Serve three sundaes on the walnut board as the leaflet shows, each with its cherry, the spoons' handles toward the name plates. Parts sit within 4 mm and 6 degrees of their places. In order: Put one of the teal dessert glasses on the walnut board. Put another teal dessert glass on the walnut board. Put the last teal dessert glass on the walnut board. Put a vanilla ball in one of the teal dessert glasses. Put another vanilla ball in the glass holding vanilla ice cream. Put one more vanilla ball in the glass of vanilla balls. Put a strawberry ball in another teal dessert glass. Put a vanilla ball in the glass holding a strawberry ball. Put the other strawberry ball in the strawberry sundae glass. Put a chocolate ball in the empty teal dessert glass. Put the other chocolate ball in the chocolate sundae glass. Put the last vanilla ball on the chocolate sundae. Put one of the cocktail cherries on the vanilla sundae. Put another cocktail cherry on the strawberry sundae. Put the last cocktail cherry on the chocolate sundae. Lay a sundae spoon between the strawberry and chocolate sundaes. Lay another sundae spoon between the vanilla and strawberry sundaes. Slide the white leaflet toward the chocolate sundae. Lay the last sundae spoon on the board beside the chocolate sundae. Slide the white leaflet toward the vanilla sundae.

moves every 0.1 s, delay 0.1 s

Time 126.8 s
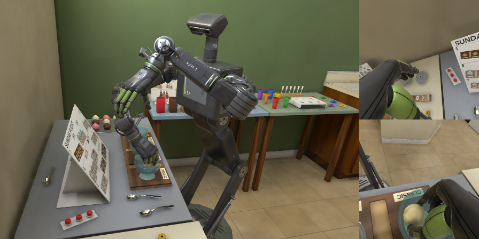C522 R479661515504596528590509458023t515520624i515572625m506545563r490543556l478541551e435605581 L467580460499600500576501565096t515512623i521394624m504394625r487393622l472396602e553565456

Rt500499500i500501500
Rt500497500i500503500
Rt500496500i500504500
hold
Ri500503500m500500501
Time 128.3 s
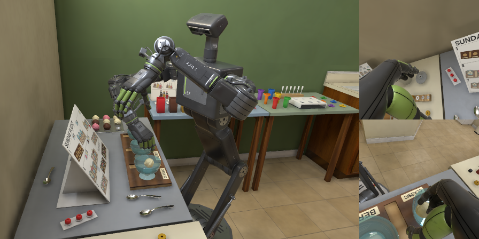C522 R474649526509596527581509441029t515516625i514578625m506544571r490541562l478540556e426599601 L467580460499600500576501565096t515512623i521394624m504394625r487393622l472396602e553565456

R479499549501527500500m500500501r500500502l500500502
R479500548501526500500
R479500548500526500500
R478499549500526500500l501500501
R479499549501526500500
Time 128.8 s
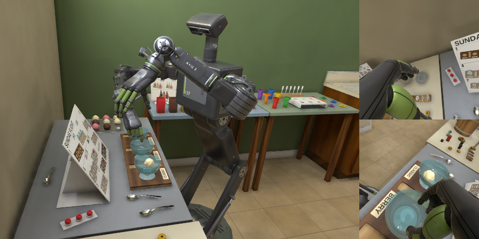C522 R461649554522596518538508408029t515516625i515578625m506543574r490540566l478540558e427592641 L467580461499600500576501565096t515512623i521394624m504394625r487393622l472396602e553565456

R479500549501526500500
R479500549500526500500l500499501
R480499549500526500500
R480499548501526500500
R480499548501526500500
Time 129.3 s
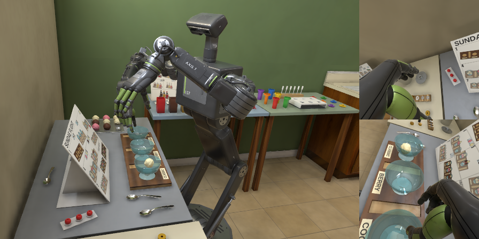C522 R449649579528596505490508401029t515516625i515578625m506543574r490540566l478539560e445578673 L467579461499600500576501565096t515512623i521394624m504394625r487393622l472396602e552565456

R480500549501526500500e542471527
R480500548500526500500
R480501548500526500500
R480502549501526500500
R481503548501526500500
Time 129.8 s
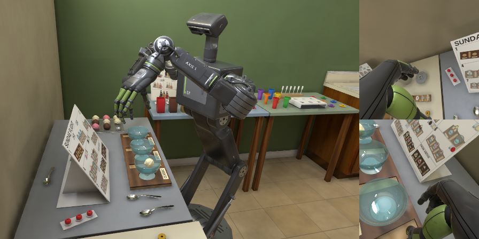C522 R437650604528595491445509417029t515516625i515578625m506543574r490540566l478539560e467562686 L467579461499600500576501565096t515512623i521394624m504394625r487393622l472396602e552565456

R481504548500526500500
R481505548500526501500e521489504
R481505547501526501500e516490502
R481506547501526500500e508489499
R481507548501526500500e500487496
